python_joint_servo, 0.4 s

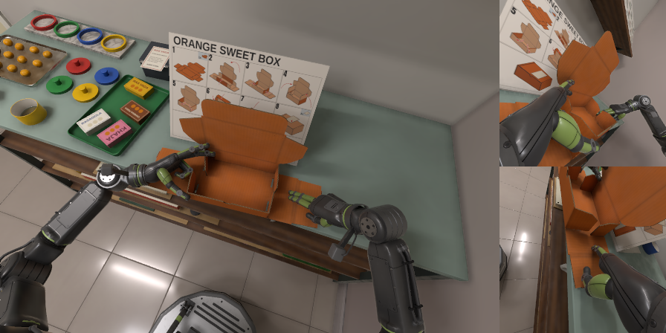R joints 67 24 -50 78 73 -87 -26, 555 -100 864, -4 -15 -99, 37 92 -15, 60, tips 24 75 101, 27 144 95, 13 157 98, -10 37 59, -21 38 54. L joints 5 52 -2 100 135 -44 -3, 471 245 925, 3 -99 -13, -97 1 -23, 96, tips 16 2 124, 27 -143 97, -2 -136 117, -10 -37 59, -21 -38 54. Torso joints 312. Base. Camera 299 24 1510, 43 18 -89, 49 -87 6
right.servo_j([1.172, 0.425, -0.867, 1.367, 1.272, -1.522, -0.450])
right.gripper.move(0.060)
right.move_thumb(0.024, 0.075, 0.101)
right.move_index(0.027, 0.144, 0.095)
right.move_middle(0.013, 0.157, 0.098)
right.move_ring(-0.010, 0.037, 0.059)
right.move_little(-0.021, 0.038, 0.054)
left.servo_j([0.092, 0.903, -0.029, 1.738, 2.361, -0.776, -0.052])
left.gripper.move(0.096)
left.move_thumb(0.016, 0.002, 0.124)
left.move_index(0.027, -0.143, 0.097)
left.move_middle(-0.002, -0.136, 0.117)
left.move_ring(-0.010, -0.037, 0.059)
left.move_little(-0.021, -0.038, 0.054)
torso.move(0.312)
base.move(0.000, 0.000, 0.000)

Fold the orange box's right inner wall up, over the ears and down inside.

right.servo_j([1.184, 0.416, -0.912, 1.376, 1.265, -1.598, -0.440])
right.gripper.move(0.062)
right.move_thumb(0.024, 0.075, 0.102)
right.move_index(0.026, 0.143, 0.096)
right.move_middle(-0.004, 0.161, 0.090)
right.move_ring(-0.010, 0.038, 0.059)
right.move_little(-0.021, 0.038, 0.055)
left.servo_j([0.075, 0.927, -0.058, 1.746, 2.362, -0.761, 0.014])
left.move_thumb(0.017, -0.001, 0.125)
left.move_index(0.027, -0.143, 0.098)
left.move_middle(-0.012, -0.126, 0.123)
left.move_ring(-0.010, -0.037, 0.058)
left.move_little(-0.021, -0.038, 0.055)
